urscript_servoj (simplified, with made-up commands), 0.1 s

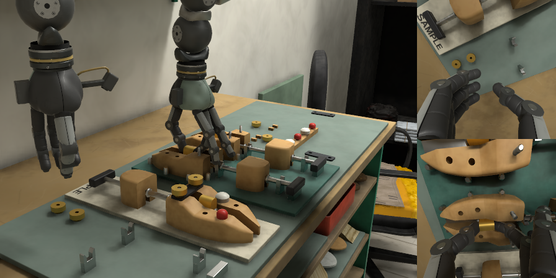R joints 94 -2 -115 67 -66 13 -19, 579 37 968, 1 2 -100, -100 -1 -1, 18, tips 0 -18 145, 23 85 142, 0 18 146, -23 77 145. L joints 105 44 -118 81 -74 13 98, 596 351 1038, 0 0 -100, -88 47 0, 20, tips 0 19 145, 23 -18 147, 0 -18 147, -23 -18 147. Torso joints 846. Base. Camera 52 790 1320, 51 -79 -34, -84 -54 1
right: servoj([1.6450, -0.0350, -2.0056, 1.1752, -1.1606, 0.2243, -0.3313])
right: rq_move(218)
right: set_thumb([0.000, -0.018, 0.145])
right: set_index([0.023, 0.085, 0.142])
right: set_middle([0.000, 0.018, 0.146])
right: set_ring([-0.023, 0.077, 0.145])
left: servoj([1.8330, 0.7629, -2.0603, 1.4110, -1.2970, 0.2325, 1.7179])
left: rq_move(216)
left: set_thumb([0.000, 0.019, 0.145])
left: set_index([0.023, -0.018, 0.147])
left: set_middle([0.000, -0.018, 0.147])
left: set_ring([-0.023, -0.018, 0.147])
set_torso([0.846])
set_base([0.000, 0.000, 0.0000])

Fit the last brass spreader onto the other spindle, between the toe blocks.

right: rq_move(248)
right: set_thumb([0.000, -0.016, 0.144])
right: set_index([0.023, 0.087, 0.142])
right: set_middle([0.000, 0.012, 0.145])
left: set_middle([0.000, -0.017, 0.147])
set_base([0.000, 0.000, 0.0002])
